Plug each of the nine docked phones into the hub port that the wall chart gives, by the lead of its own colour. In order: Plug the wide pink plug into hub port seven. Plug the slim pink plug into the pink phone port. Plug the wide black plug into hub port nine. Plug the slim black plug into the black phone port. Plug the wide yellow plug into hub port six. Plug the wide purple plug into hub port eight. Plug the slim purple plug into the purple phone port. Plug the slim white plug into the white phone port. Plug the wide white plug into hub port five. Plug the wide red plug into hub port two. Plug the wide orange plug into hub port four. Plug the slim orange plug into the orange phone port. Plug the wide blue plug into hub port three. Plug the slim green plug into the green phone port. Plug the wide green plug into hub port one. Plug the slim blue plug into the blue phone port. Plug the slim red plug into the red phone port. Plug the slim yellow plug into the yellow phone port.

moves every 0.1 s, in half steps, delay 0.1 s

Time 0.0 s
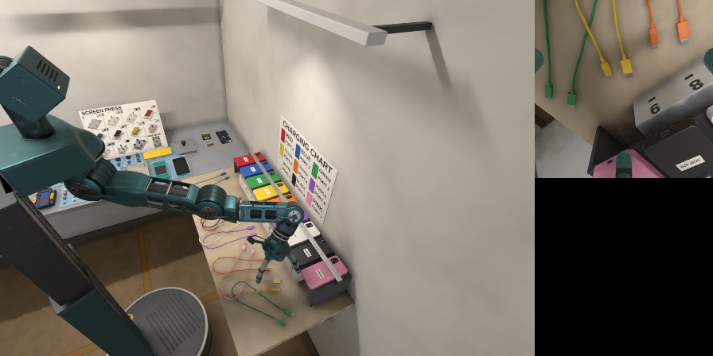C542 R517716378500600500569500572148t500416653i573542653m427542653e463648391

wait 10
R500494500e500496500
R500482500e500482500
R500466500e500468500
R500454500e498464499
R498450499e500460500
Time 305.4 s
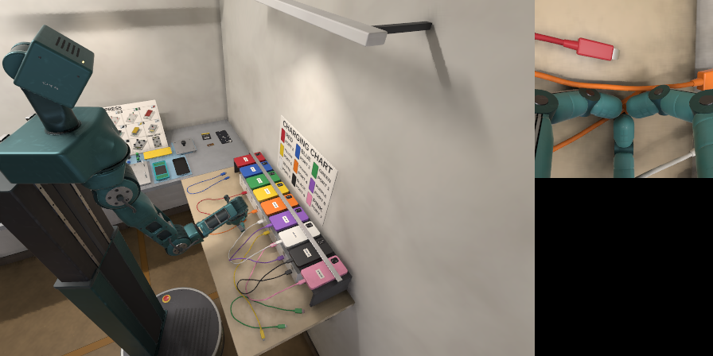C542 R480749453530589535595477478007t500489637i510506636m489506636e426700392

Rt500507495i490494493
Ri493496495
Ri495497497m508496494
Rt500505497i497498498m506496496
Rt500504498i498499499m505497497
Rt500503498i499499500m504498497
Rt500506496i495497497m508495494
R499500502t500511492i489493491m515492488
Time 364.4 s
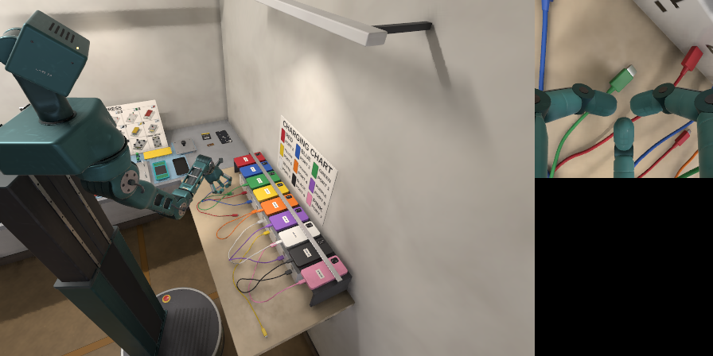C542 R455739500546589502548477415015t500484636i513508637m486508636e418686420

R495516502
hold
hold
hold
R510514498
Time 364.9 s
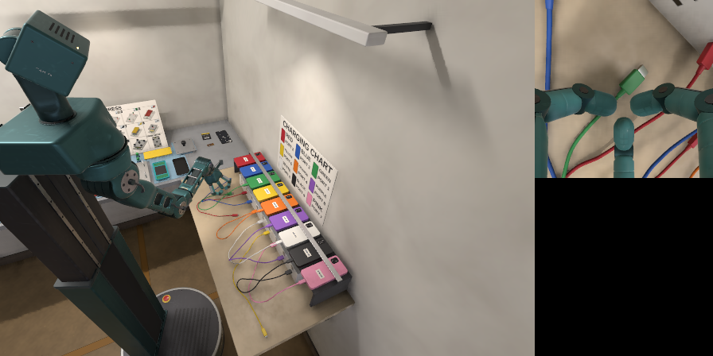C542 R454742500545589501546478414015t500484636i513508637m486508636e418686421

R519526498
R516528499
R513524500
R509518500
R504512500
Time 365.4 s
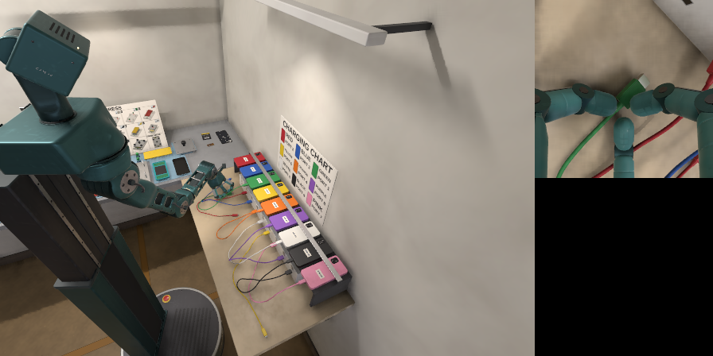C542 R457748500545589501546477414015t500484636i513508637m486508636e419685421

R500506500
hold
R500502500
hold
Rm501500501
Rt500503500i497498500m502499500
Rt500505500i496498500m504498500
Rm504498500
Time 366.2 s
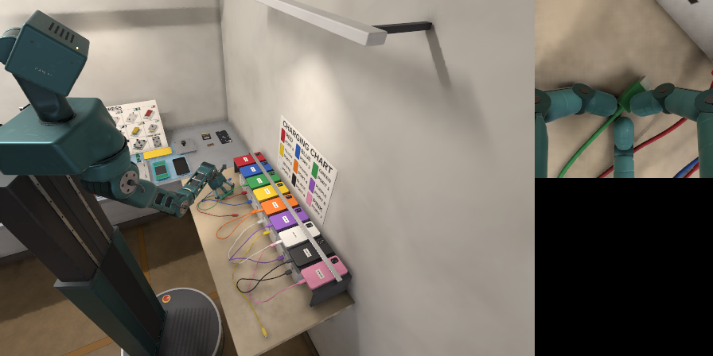C542 R458749500545589501546478414014t500485636i513507637m486508636e420685422

R500502500t500503498i496497497m504498498
Rt500507494i489494491m511494492
Rt500509493i488493490m512493490
R500502500t500506496i492495494m509495493
Rt500506497i494497497m508495494
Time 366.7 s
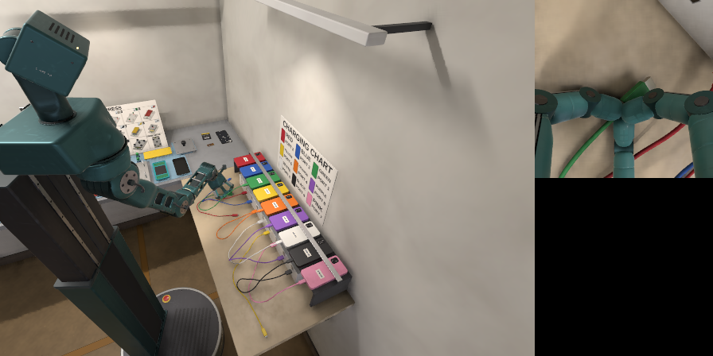C542 R458750500545589501546478414001t500490635i506503633m491505635e420685422

Rt500505497i495497497m508496495
Rt500506497i494497497m508495494
hold
R502500501t500507495i493496495m510494492
R502492501501498498500t500512491i487492489m516491486
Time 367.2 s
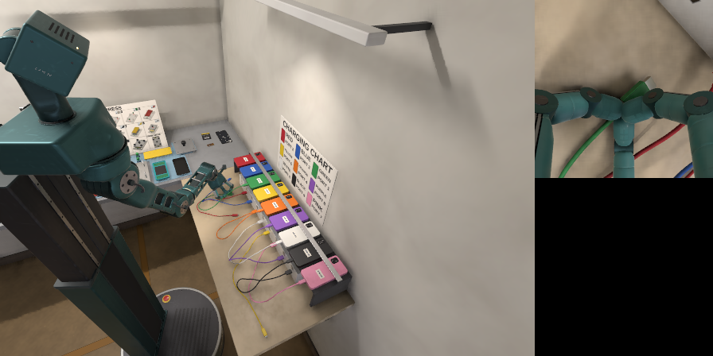C542 R458750500545589501546478414001t500490635i506503633m491505636e420685422

R499484502501496498500t500514490i485491487m518490484
R499476502499488497500t500511493i488493491m514492488
R501472503500480496500t500510493i489494491m514492489
R504476506503476495500
R510482511503474493500
